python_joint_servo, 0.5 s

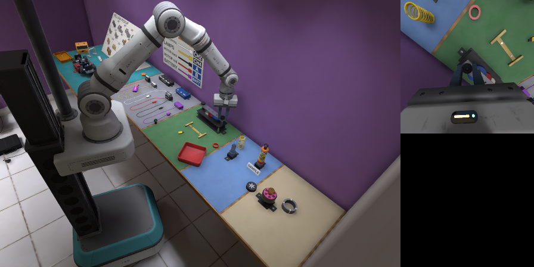R joints 2 42 97 0 41 -69, 627 -22 94, 0 0 -100, -92 39 0, 23. Torso joints 532. Base. Camera 108 -852 853, 32 66 -67, 92 -38 7
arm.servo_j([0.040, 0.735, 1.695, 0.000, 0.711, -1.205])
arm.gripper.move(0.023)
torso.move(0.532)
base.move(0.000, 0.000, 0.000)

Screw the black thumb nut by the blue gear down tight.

arm.servo_j([0.039, 0.733, 1.697, -0.002, 0.712, -0.038])
arm.gripper.move(0.015)
